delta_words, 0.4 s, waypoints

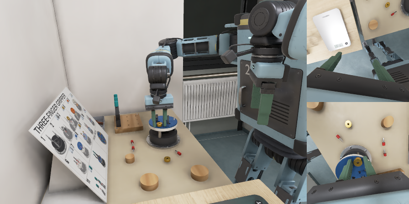R 12 363 762, 0 100 0, -99 0 -12, 33. L 251 192 453, 0 100 0, 30 0 95, 94. Base. Camera 473, -1 33 94, 100 4 0

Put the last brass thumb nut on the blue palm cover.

R up 14 near 1 tipaway 0 L away 1 tipright 1 B500499500
